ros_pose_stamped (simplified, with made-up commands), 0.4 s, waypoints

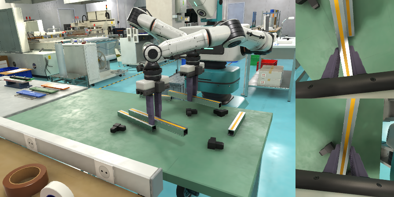R 269 1 66, 0 -1 -100, -99 15 0, 25. L 575 3 65, 0 0 -100, -99 16 0, 25. Base. Camera 1220 502 425, -73 -60 -31, -62 78 -5
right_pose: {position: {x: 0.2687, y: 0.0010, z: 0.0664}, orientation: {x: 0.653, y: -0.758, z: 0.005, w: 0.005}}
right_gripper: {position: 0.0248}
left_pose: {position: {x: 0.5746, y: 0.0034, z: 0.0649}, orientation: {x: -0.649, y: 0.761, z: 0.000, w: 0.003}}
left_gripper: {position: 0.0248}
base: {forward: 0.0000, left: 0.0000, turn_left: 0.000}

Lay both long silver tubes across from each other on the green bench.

right_pose: {position: {x: 0.2538, y: 0.0429, z: 0.0610}, orientation: {x: 0.629, y: -0.777, z: 0.000, w: -0.001}}
right_gripper: {position: 0.0000}
left_pose: {position: {x: 0.5643, y: -0.0220, z: 0.0612}, orientation: {x: -0.629, y: 0.778, z: -0.003, w: 0.000}}
left_gripper: {position: 0.0000}
base: {forward: -0.0001, left: 0.0000, turn_left: 0.000}
